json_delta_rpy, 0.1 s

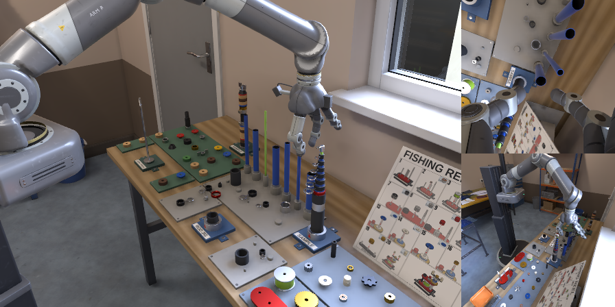R 654 -348 246, 4 1 -100, 100 -1 4, 37, tips 0 -31 176, 30 123 159, 0 29 178, -30 123 159. Base. Camera -266 -850 763, 68 57 -46, 63 -78 -4

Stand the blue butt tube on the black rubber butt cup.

{"arm": {"position": {"x": 3.1, "y": -3.1, "z": -18.5}, "rotation": {"roll": 0.0, "pitch": 0.1, "yaw": -2.6}, "grip": 0.25}}
